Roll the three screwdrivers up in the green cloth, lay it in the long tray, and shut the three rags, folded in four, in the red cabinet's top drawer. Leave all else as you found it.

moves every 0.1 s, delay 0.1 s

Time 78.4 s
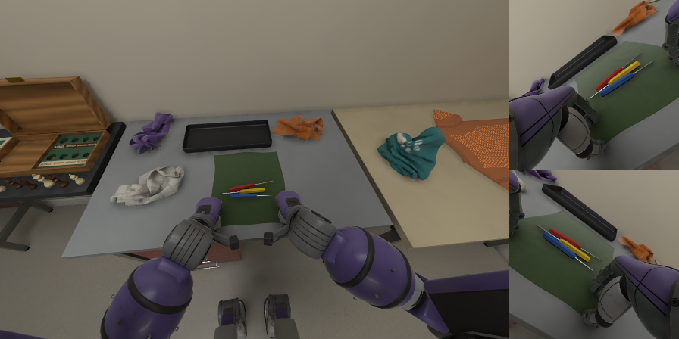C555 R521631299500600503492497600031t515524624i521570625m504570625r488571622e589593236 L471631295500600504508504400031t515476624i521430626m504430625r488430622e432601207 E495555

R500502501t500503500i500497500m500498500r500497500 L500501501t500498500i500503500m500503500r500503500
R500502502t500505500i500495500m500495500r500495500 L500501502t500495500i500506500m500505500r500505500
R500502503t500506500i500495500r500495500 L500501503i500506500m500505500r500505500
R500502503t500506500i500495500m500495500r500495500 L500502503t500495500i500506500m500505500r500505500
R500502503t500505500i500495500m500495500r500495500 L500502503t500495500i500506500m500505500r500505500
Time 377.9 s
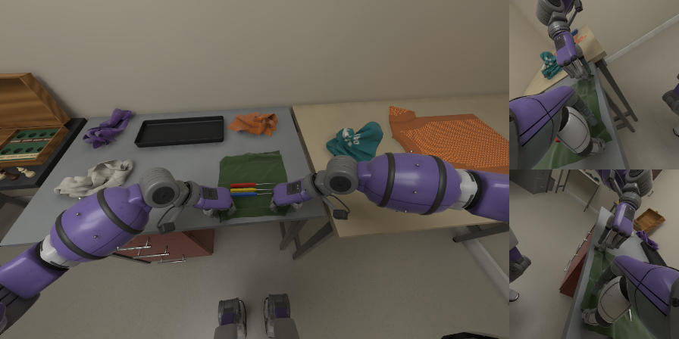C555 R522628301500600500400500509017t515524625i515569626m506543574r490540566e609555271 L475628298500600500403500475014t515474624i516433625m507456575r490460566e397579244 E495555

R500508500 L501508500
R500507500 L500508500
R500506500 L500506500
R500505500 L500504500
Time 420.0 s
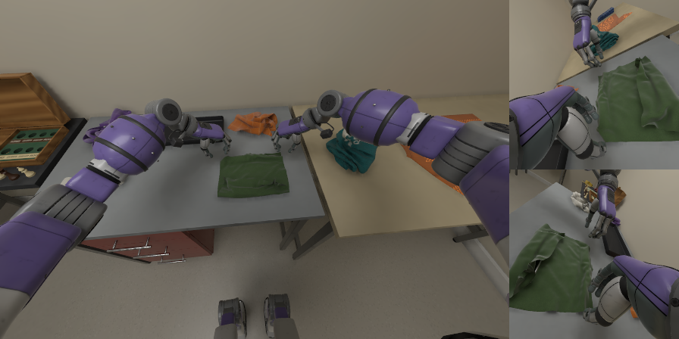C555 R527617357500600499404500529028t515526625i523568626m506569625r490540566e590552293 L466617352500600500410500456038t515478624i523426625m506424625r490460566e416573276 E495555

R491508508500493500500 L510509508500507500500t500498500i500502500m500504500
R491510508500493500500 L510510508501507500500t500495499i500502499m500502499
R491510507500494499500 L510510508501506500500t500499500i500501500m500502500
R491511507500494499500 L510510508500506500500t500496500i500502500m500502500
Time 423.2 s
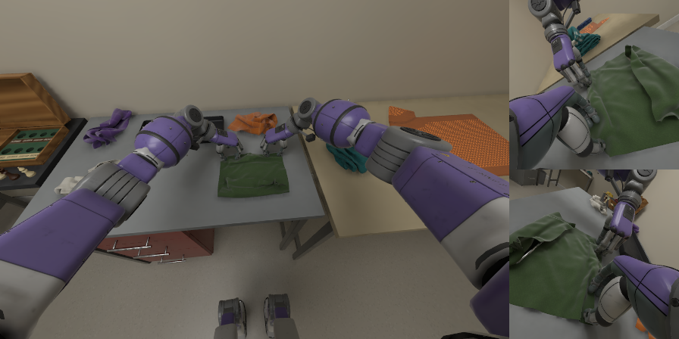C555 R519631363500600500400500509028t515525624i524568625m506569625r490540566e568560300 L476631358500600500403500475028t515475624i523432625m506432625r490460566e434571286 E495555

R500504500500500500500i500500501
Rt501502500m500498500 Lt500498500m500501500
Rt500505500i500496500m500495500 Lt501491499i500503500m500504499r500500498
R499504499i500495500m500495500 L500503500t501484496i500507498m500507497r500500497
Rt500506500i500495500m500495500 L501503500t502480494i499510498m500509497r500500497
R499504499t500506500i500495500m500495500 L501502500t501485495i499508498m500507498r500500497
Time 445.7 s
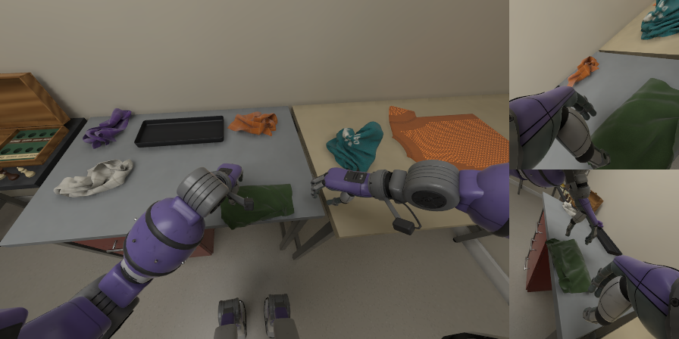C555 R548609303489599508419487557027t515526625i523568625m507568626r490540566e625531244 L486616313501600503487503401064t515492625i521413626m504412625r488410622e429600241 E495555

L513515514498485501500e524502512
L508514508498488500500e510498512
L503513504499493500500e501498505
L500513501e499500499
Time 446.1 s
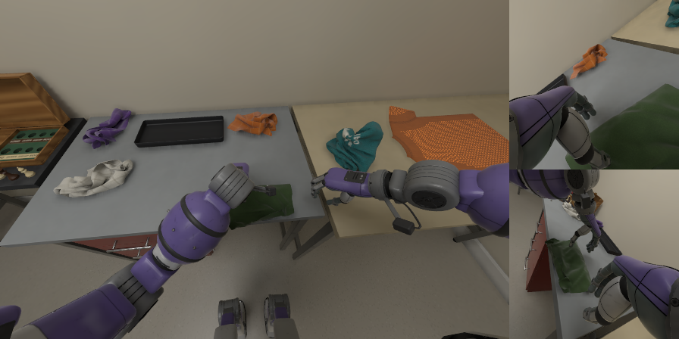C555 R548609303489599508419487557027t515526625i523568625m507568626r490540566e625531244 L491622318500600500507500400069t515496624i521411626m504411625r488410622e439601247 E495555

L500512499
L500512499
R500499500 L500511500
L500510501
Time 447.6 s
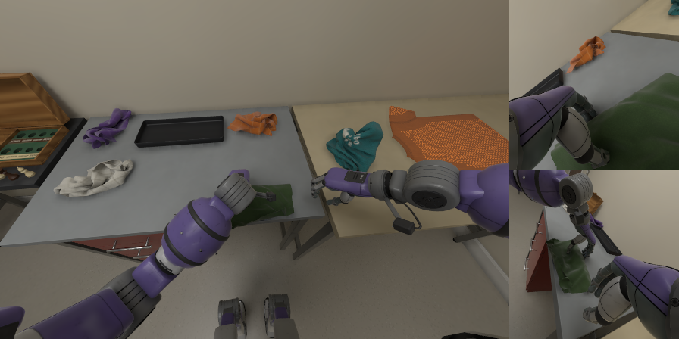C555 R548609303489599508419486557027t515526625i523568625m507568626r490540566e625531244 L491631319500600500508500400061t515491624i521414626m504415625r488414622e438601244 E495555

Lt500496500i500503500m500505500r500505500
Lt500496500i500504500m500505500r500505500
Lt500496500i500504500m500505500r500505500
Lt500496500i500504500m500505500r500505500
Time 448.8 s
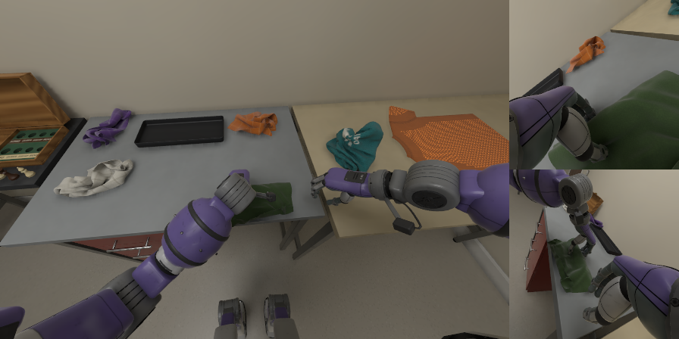C555 R548609303489599508419486557027t515526625i523568625m507568626r490540566e625531244 L491631319500600500508500400039t515485625i521430626m504432625r488433622e438601244 E495555

Li500507500m500505500r500506500
Lt500499500i500507500m500506500
Li500507500m500505500r500505500
Li500508500m500506500r500505500
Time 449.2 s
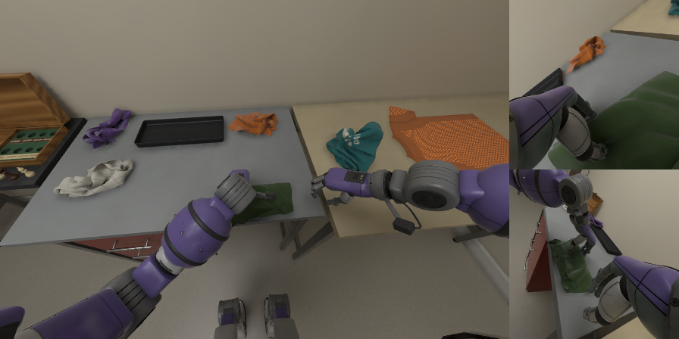C555 R548609303489599508419486557027t515526625i523568625m507568626r490540566e625531244 L491631319500600500508500400031t515484625i521437626m504439626r488440622e438601244 E495555

Li500508499m500506499r500505500
Li500509499m500506500r500506500
Li500509498m500506499r500506500
Li500509498m500507500r500506499
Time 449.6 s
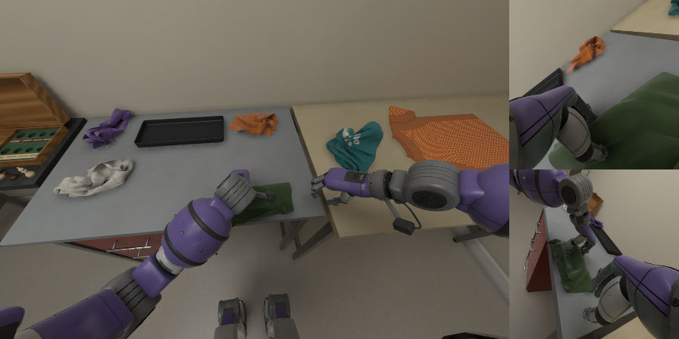C555 R548609303489599508419486557027t515526625i523568625m507568626r490540566e625531244 L491631319500600500508500400028t515487625i521444627m504444626r487446622e438601244 E495555

Li500505499m500507499r500506499
Lt500490500i500504499m500502499
Lt500484499i499507498m501503498
Lt500479498i499509497m501504498
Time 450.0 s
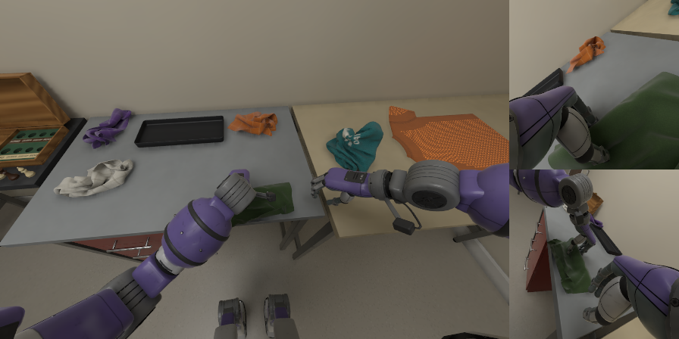C555 R548609303489599508419486557027t515526625i523568625m507568626r490540566e625531244 L491631319500600500508500400027t515491625i521448626m503449626r487451622e438601244 E495555

Lt500478497i499511496m501505497r501503499
hold
hold
Lm500505498
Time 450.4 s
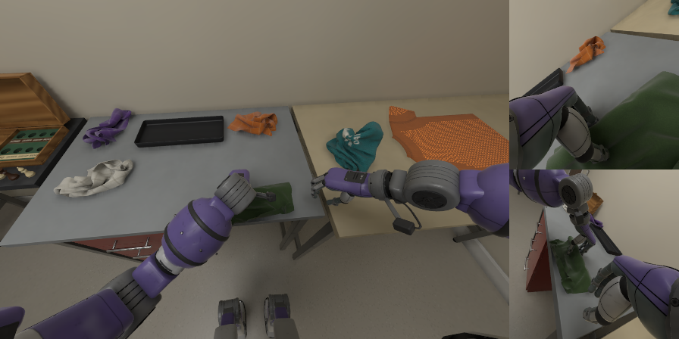C555 R548609303489599508419486557027t515526625i523568625m507568626r490540566e625531244 L491631319500600500508500400025t516489625i522448626m504449626r487451622e438601244 E495555

hold
hold
hold
hold
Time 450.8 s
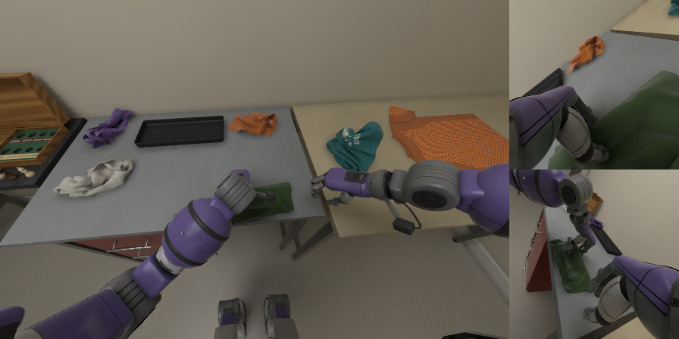C555 R548609303489599508419486557027t515526625i523568625m507568626r490540566e625531244 L491631319500600500508500400025t516489625i522448626m504449626r487451622e438601244 E495555

hold
hold
hold
hold
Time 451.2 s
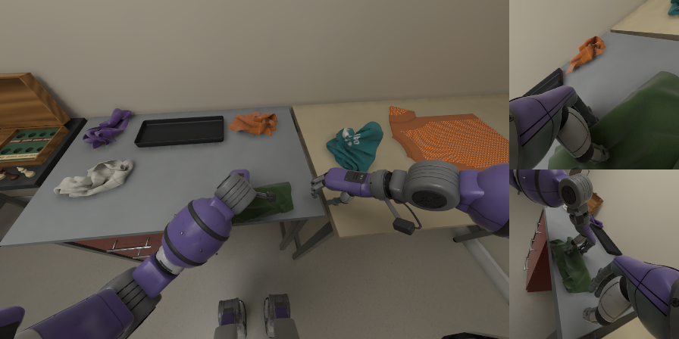C555 R548609303489599508419486557027t515526625i523568625m507568626r490540566e625531244 L491631319500600500508500400025t516489625i522448626m504449626r487451622e438601244 E495555

L500501500
hold
hold
hold
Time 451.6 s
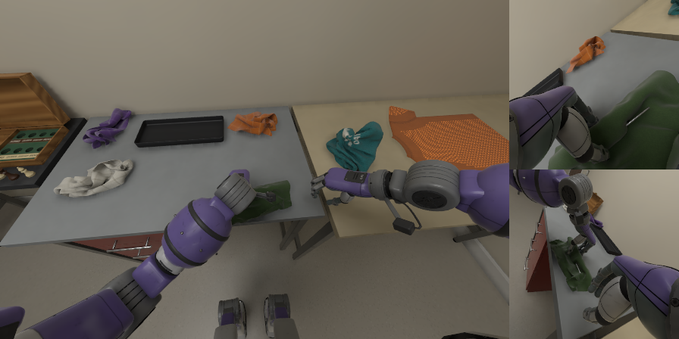C555 R548609303489599508419486557027t515526625i523568625m507568626r490540566e625531244 L491631319500600500508500400025t516489625i522448626m504449626r487451622e438601244 E495555

hold
hold
hold
hold
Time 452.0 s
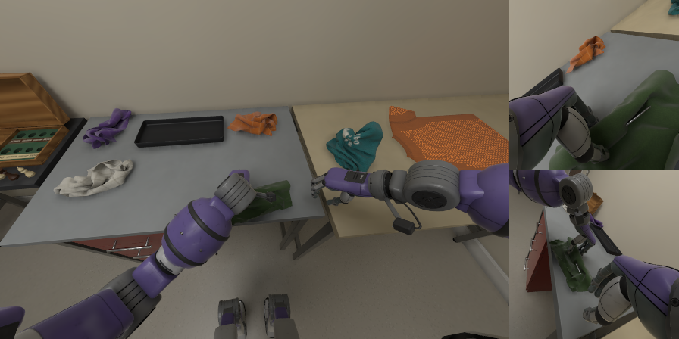C555 R548609303489599508419486557027t515526625i523568625m507568626r490540566e625531244 L491631318500600500508500400025t516489625i522448626m504449626r487451622e438601244 E495555

hold
hold
hold
hold
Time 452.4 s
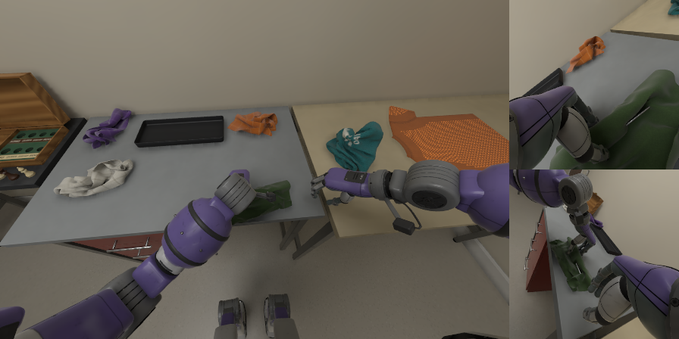C555 R548609303489599508419486557027t515526625i523568625m507568626r490540566e625531244 L491631318500600500508500400025t516489625i522448626m504449626r487451622e438601244 E495555

hold
hold
hold
L500498500
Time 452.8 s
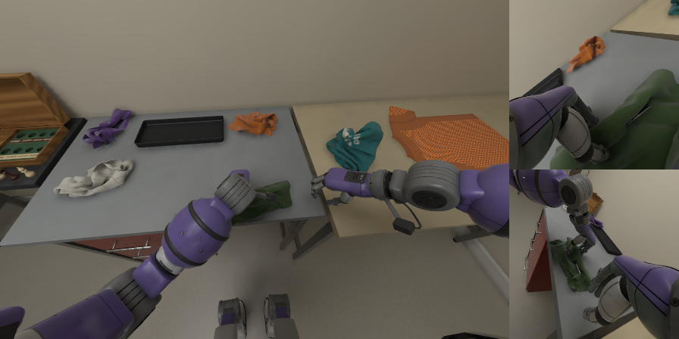C555 R548609303489599508419486557027t515526625i523568625m507568626r490540566e625531244 L491631318500600500508500400025t516489625i522448626m504449626r487451622e438601244 E495555

L500496500
L500494501
L500493501
L500493500
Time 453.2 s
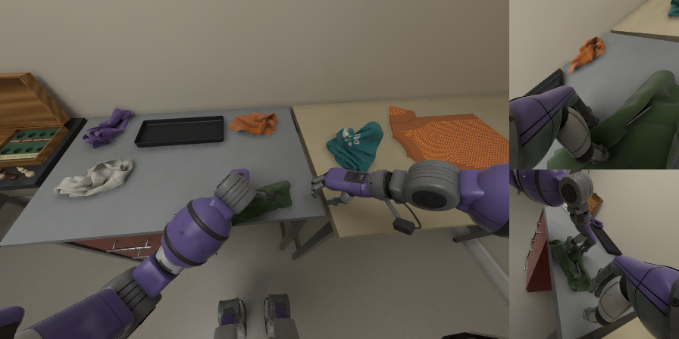C555 R548609303489599508419486557027t515526625i523568625m507568626r490540566e625531244 L491630318500600500508500400025t516489625i522448626m504449626r487451623e439601245 E495555

L500493500
L500492500
L500492500
L500492500
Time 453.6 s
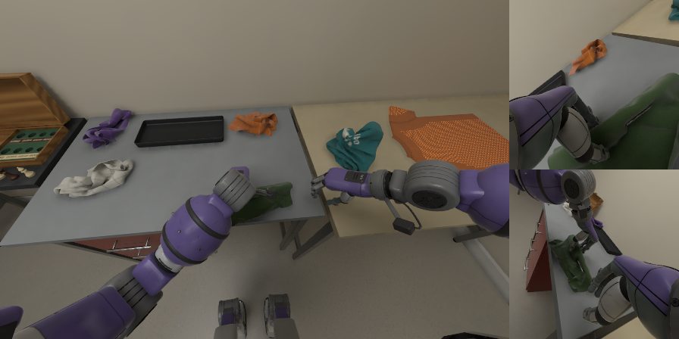C555 R548609303489599508419486557027t515526625i523568625m507568626r490540566e625531244 L491626318500600500508500400025t516489625i522448626m504449626r487451623e439601245 E495555

L500492500
L500494500
L500496501
L500498500
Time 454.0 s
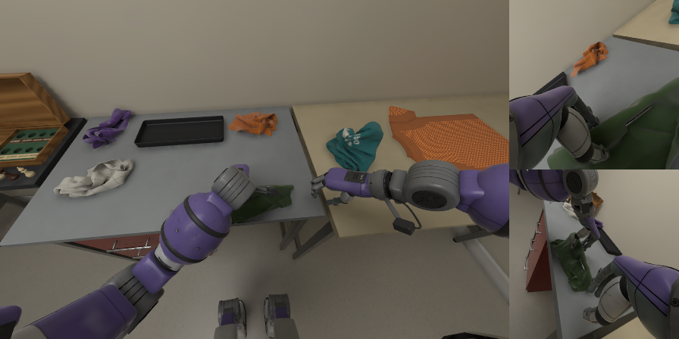C555 R548609303489599508419486557027t515526625i523568625m507568626r490540566e625531244 L491623318500600500508500400025t516489625i522448626m504449626r487451623e439601246 E495555

L500499500
hold
hold
hold
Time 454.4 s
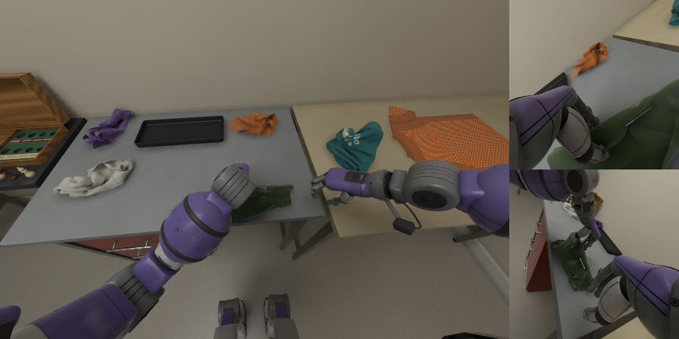C555 R548609303489599508419486557027t515526625i523568625m507568626r490540566e625531244 L491623319500600500508500400025t516489625i522448626m504449626r487451623e439601247 E495555

hold
hold
hold
hold
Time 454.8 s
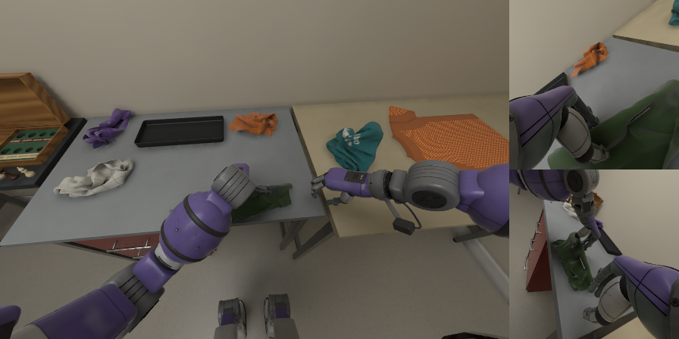C555 R548609303489599508419486557027t515526625i523568625m507568626r490540566e625531244 L491623319500600500508500400025t516489625i522448626m504449626r487451622e439601247 E495555

hold
hold
hold
hold
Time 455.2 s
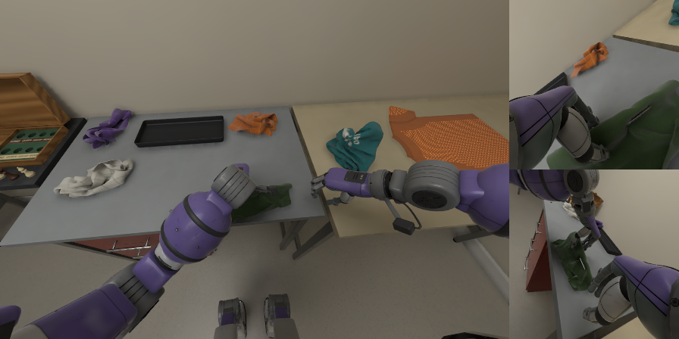C555 R548609303489599508419486557027t515526625i523568625m507568626r490540566e625531244 L491623318500600500508500400025t515489625i522448626m504449626r487451622e439601247 E495555

hold
hold
hold
hold
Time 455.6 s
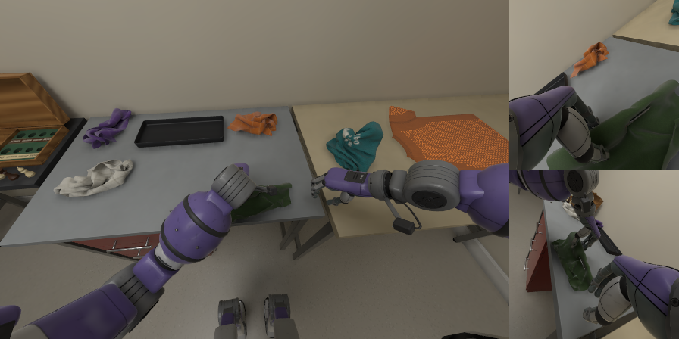C555 R548609303489599508419486557027t515526625i523568625m507568626r490540566e625531244 L491623319500600500508500400025t516489625i522448626m504449626r487451622e439601247 E495555

hold
hold
hold
hold
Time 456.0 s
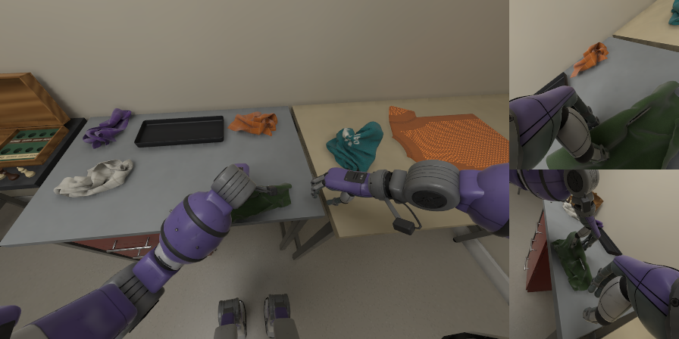C555 R548609303489599508419486557027t515526625i523568625m507568626r490540566e625531244 L491623319500600500508500400025t515489625i522448626m504449626r487451622e439601247 E495555

hold
hold
hold
hold
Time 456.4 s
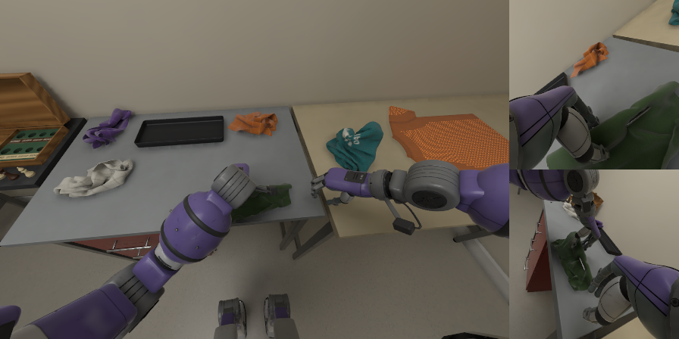C555 R548609303489599508419486557027t515526625i523568625m507568626r490540566e625531244 L491623319500600500508500400025t515489625i522448626m504449626r487451622e439601247 E495555

hold
hold
hold
hold
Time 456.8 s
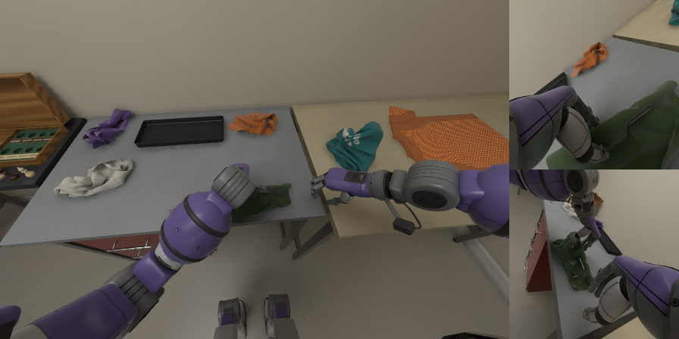C555 R548609303489599508419486557027t515526625i523568625m507568626r490540566e625531244 L491623319500600500508500400025t516489625i522448626m504449626r487451622e439601247 E495555

hold
hold
hold
hold
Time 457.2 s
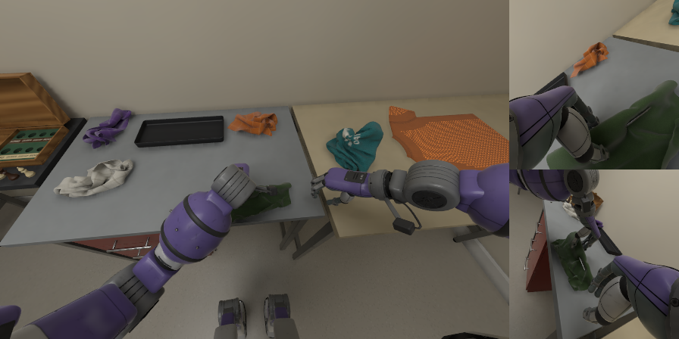C555 R548609303489599508419486557027t515526625i523568625m507568626r490540566e625531244 L491623319500600500508500400025t516489625i522448626m504449626r487451622e439601247 E495555

hold
hold
hold
hold
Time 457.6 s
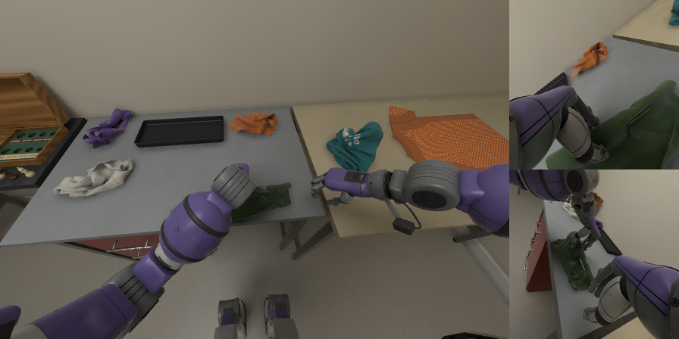C555 R548609303489599508419486557027t515526625i523568625m507568626r490540566e625531244 L491623318500600500508500400025t516489625i522448626m504449626r487451622e439601247 E495555

hold
hold
hold
hold
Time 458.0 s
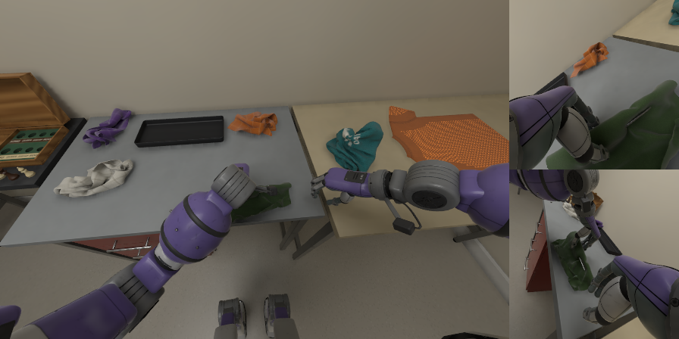C555 R548609303489599508419486557027t515526625i523568625m507568626r490540566e625531244 L491623318500600500508500400025t516489625i522448626m504449626r487451622e439601247 E495555

hold
hold
hold
hold
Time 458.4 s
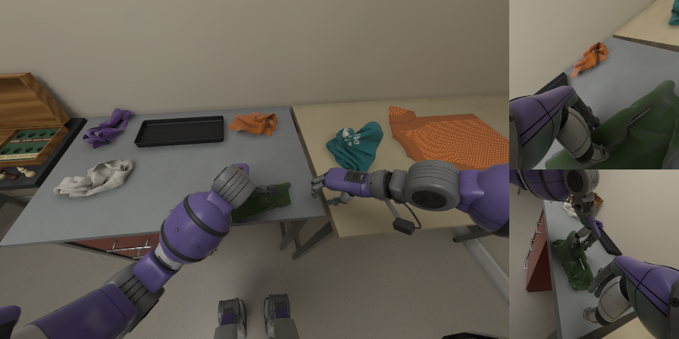C555 R548609303489599508419486557027t515526625i523568625m507568626r490540566e625531244 L491623319500600500508500400025t516489625i522448626m504449626r487451622e439601247 E495555

hold
hold
Lt501479498
hold
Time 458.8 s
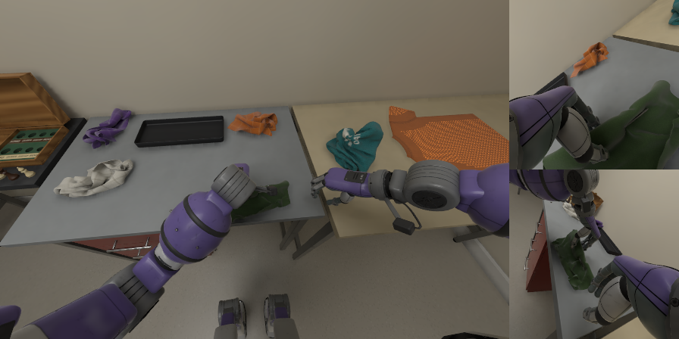C555 R548609303489599508419486557027t515526625i523568625m507568626r490540566e625531244 L491623319500600500508500400025t515488625i522447626m504449626r487452622e439601247 E495555

hold
Lm500506498
Lt501478497
hold
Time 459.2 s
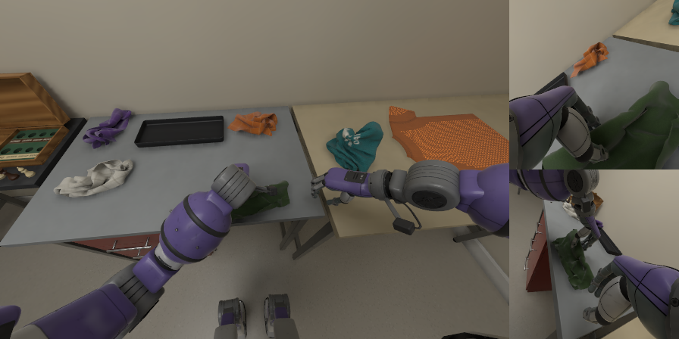C555 R548609303489599508419486557027t515526625i523568625m507568626r490540566e625531244 L491623319500600500508500400025t515488625i522447626m504449626r487452622e439601247 E495555

Li498512496
hold
hold
Lt501477497m501507497
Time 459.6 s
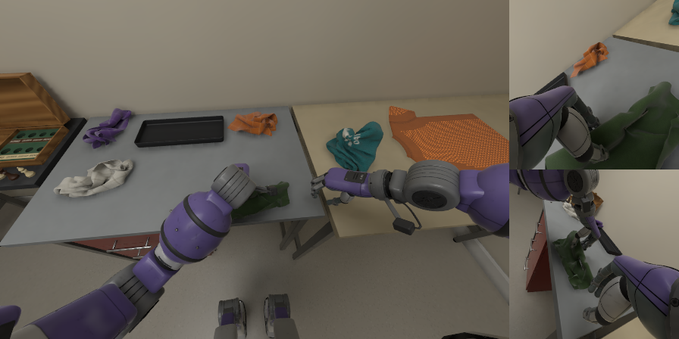C555 R548609303489599508419486557027t515526625i523568625m507568626r490540566e625531244 L491623319500600500508500400025t515489625i522448626m503449627r488452622e439601247 E495555

hold
hold
hold
hold
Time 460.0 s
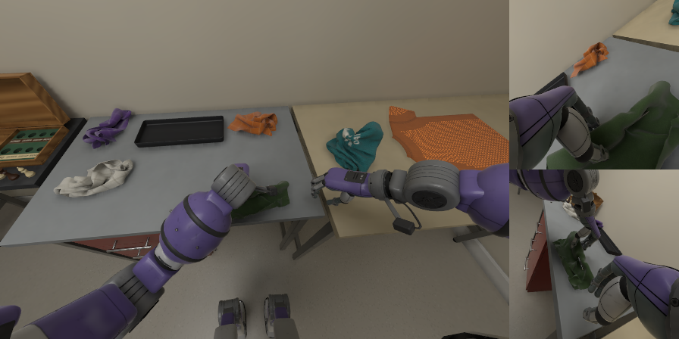C555 R548609303489599508419486557027t515526625i523568625m507568626r490540566e625531244 L491623319500600500508500400024t515489625i522449626m503450627r488452622e439601247 E495555

hold
hold
hold
hold
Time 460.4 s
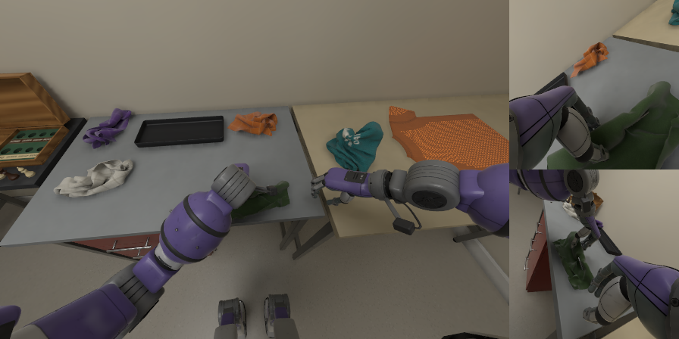C555 R548609303489599508419486557027t515526625i523568625m507568626r490540566e625531244 L491623319500600500508500400024t515489625i522449626m503450627r488452622e439601247 E495555

hold
hold
hold
hold
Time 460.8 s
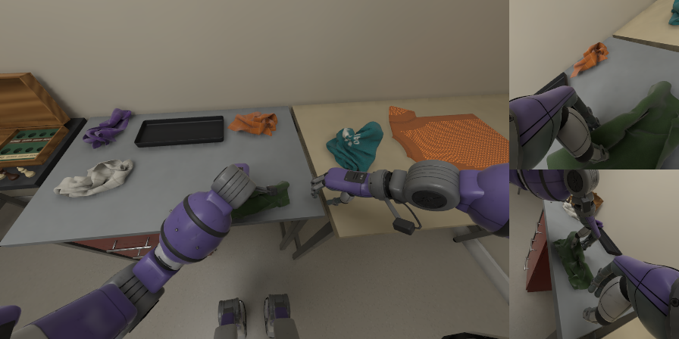C555 R548609303489599508419486557027t515526625i523568625m507568626r490540566e625531244 L491623319500600500508500400024t515489625i522449626m503450627r488452622e439601247 E495555

hold
hold
hold
hold
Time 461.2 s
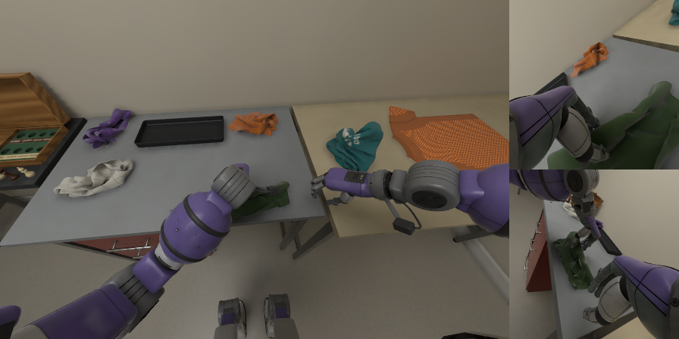C555 R548609303489599508419486557027t515526625i523568625m507568626r490540566e625531244 L491623319500600500508500400024t515489625i522449626m503450627r487452622e439601247 E495555

hold
hold
hold
hold
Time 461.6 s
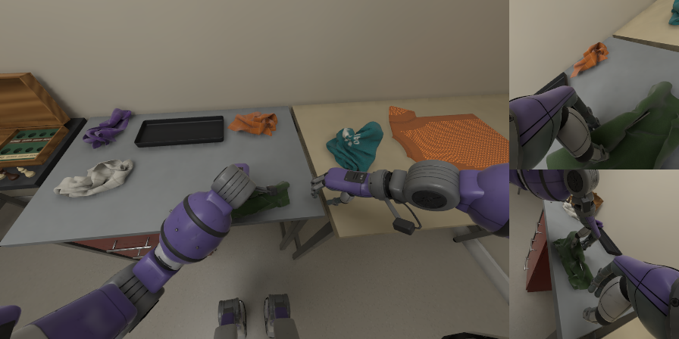C555 R548609303489599508419486557027t515526625i523568625m507568626r490540566e625531244 L491623319500600500508500400024t515489625i522449626m503450627r487452622e439601247 E495555

hold
hold
hold
hold
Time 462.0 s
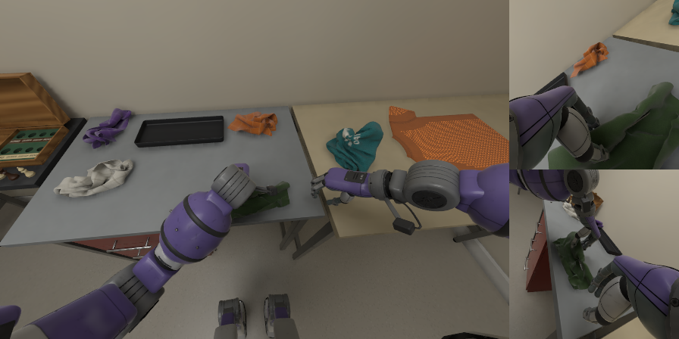C555 R548609303489599508419486557027t515526625i523568625m507568626r490540566e625531244 L491623319500600500508500400024t515489625i522449626m503450627r487452622e439601247 E495555

hold
hold
hold
hold
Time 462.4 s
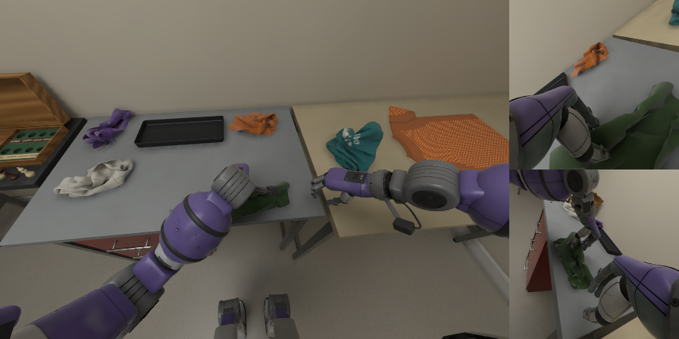C555 R548609303489599508419486557027t515526625i523568625m507568626r490540566e625531244 L491623319500600500508500400024t515489625i522449626m503450627r487452622e439601247 E495555

hold
hold
hold
hold
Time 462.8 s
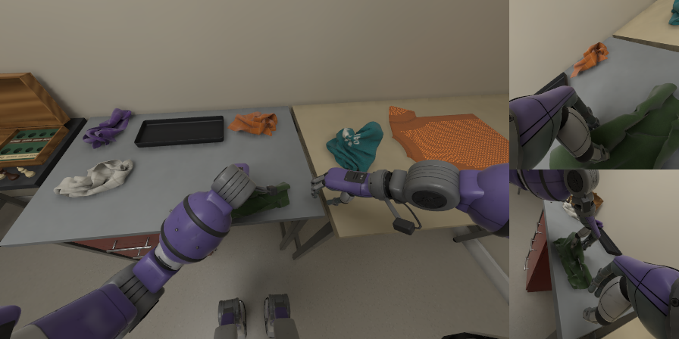C555 R548609303489599508419486557027t515526625i523568625m507568626r490540566e625531244 L491623319500600500508500400024t515489625i522449626m503450627r487452622e439601247 E495555

hold
hold
hold
hold
